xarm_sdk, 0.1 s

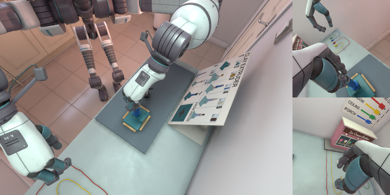R 841 -184 260, 0 0 -100, 99 12 0, 32, tips 21 32 153, 34 84 155, 9 85 155. L 731 83 205, 0 0 -100, -45 89 0, 8, tips 21 -42 153, 34 -69 155, 9 -72 154. Camera 958 1 689, -42 22 -88, 36 93 6
right.set_servo_cartesian([841.0, -184.4, 259.7, 179.8, -0.1, 97.0])
right.set_gripper_position(227)
right.move_thumb(21.0, 32.2, 153.2)
right.move_index(33.9, 84.1, 154.8)
right.move_middle(9.3, 84.6, 154.8)
left.set_servo_cartesian([731.3, 82.9, 204.8, 179.8, 0.2, -153.2])
left.set_gripper_position(55)
left.move_thumb(21.3, -42.3, 152.9)
left.move_index(33.9, -69.2, 155.0)
left.move_middle(8.6, -71.6, 154.2)

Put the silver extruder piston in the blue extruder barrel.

right.set_servo_cartesian([840.9, -184.4, 259.8, 179.8, -0.1, 97.0])
right.set_gripper_position(228)
right.move_thumb(21.1, 32.1, 153.2)
right.move_index(33.8, 83.9, 154.8)
right.move_middle(9.2, 83.9, 154.8)
left.set_servo_cartesian([731.2, 82.9, 198.9, 179.8, 0.2, -153.2])
left.set_gripper_position(0)
left.move_thumb(22.2, -50.8, 150.6)
left.move_index(32.9, -64.6, 153.5)
left.move_middle(8.4, -67.1, 152.2)
